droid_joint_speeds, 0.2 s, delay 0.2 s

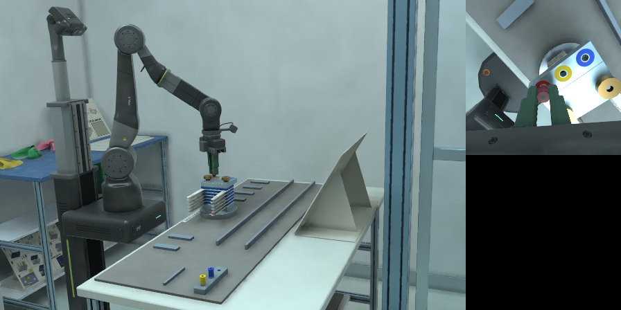R joints -30 17 109 0 54 154, 387 110 151, 0 0 -100, 83 -56 0, 14. Torso joints 469. Base. Camera 1190 -1470 585, -41 89 -21, 91 41 -4

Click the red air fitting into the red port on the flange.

[0.00, 0.03, 0.02, 0.00, -0.05, 0.00, 1.00, -0.001, 0.000, 0.000, 0.00]
